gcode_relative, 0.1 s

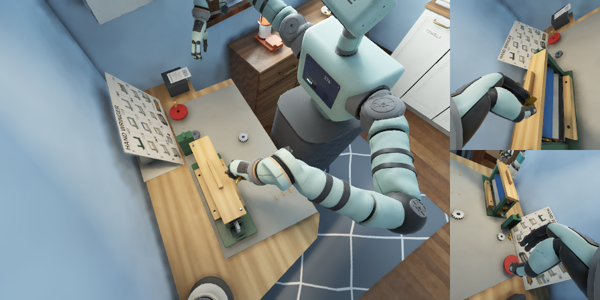R 451 -307 315, 0 0 -100, 77 64 0, 35, tips 13 15 104, 18 63 106, 3 63 105. L 542 200 271, 4 -1 -100, -66 75 -3, 8, tips 13 -29 104, 18 -48 104, 4 -52 105. Base. Camera 642 394 875, -14 -43 -89, -91 42 -6

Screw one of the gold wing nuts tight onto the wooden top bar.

T1 G91 G1 X0.0 Y0.0 Z0.0 A0.0 B0.0 C0.0 S35.2
T2 G91 G1 X8.3 Y20.1 Z-2.5 A-0.1 B-0.1 C1.1 S0.0
